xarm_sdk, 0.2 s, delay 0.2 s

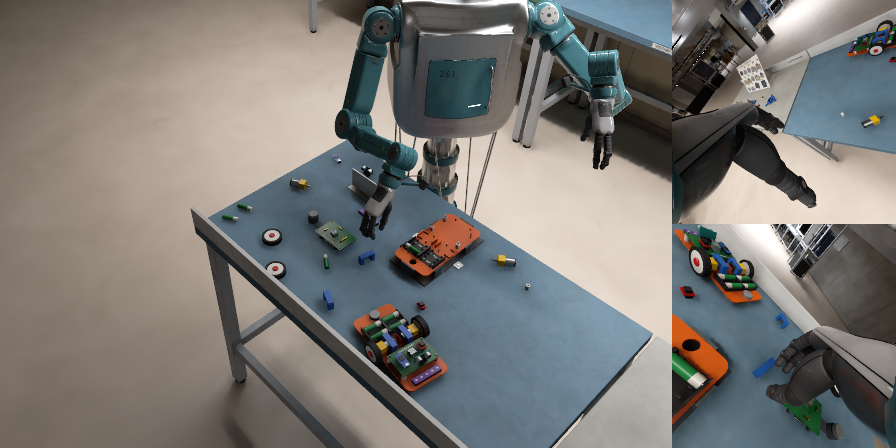R 488 -280 87, 3 -2 -100, 68 -73 4, 30, tips 15 24 125, 24 69 125, 6 69 126. L 467 279 327, 0 0 -100, -100 0 0, 96, tips 15 12 123, 21 -106 124, 4 -106 125. Base. Camera 1809 -462 1389, -72 4 -69, 6 100 0
right.set_servo_cartesian([488.2, -279.6, 87.1, 177.9, -0.2, 43.0])
right.set_gripper_position(262)
right.move_thumb(14.7, 24.1, 124.6)
right.move_index(23.6, 68.7, 125.3)
right.move_middle(6.2, 68.7, 125.6)
left.set_servo_cartesian([467.1, 279.4, 326.9, -180.0, -0.1, -90.0])
left.set_gripper_position(850)
left.move_thumb(15.2, 12.0, 123.1)
left.move_index(21.2, -105.7, 124.2)
left.move_middle(4.1, -106.2, 125.3)
base.move(0.0, 0.0, 0.0)

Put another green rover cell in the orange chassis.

right.set_servo_cartesian([453.9, -374.9, 82.0, 178.1, 0.2, 47.3])
right.set_gripper_position(265)
right.move_thumb(14.8, 24.2, 124.6)
right.move_index(23.5, 68.3, 125.3)
left.set_servo_cartesian([467.0, 279.4, 327.2, -180.0, 0.0, -90.0])
base.move(-0.1, 0.2, 0.0)
